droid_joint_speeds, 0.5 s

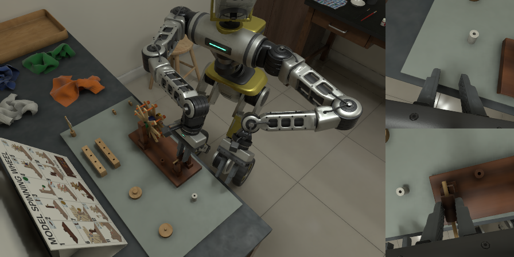R joints 94 -16 -87 54 77 -92 -98, 501 127 112, 25 -6 -97, -22 -98 0, 19. L joints 89 72 -101 130 44 -63 61, 462 270 63, 65 0 -76, -12 -99 -10, 31. Torso joints 301. Base. Camera 944 473 938, -52 -36 -77, -59 81 2

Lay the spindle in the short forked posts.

[-0.08, 0.01, -0.07, 0.02, -0.03, 0.08, 0.03, 1.00, -0.03, -0.01, -0.02, -0.01, -0.05, 0.02, 0.02, 0.72, 0.013, 0.000, 0.000, 0.000]
